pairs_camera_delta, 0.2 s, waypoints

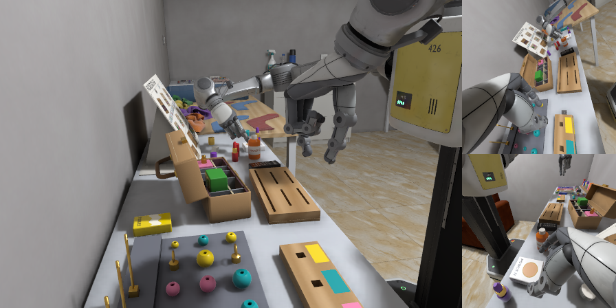R 51 -63 1165, 60 72 34, 13 34 -93, 48, tips 12 7 133, 17 95 135, 6 47 80, -11 44 71. L 131 -6 490, 3 95 30, 62 22 -75, 13, tips 15 -30 134, 16 -71 136, 7 -47 79, -11 -43 71. Base. Camera 354, -3 -95 -31

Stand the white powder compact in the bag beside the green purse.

R: position x=+1 y=+18 z=+6 rotation rx=-0.5 ry=+0.5 rz=+0.0 grip=+1 thumb thumb_x=+0 thumb_y=+0 thumb_z=+0 index index_x=+0 index_y=+0 index_z=+0 middle middle_x=+0 middle_y=+0 middle_z=+0 ring ring_x=+0 ring_y=+0 ring_z=-1 | L: position x=+0 y=+0 z=+0 grip=+1 thumb thumb_x=+0 thumb_y=+0 thumb_z=+0 index index_x=+0 index_y=-1 index_z=+0 middle middle_x=+0 middle_y=+0 middle_z=+0 ring ring_x=-1 ring_y=+0 ring_z=+0 | base forward=+0 left=+0 turn_left=+0.0
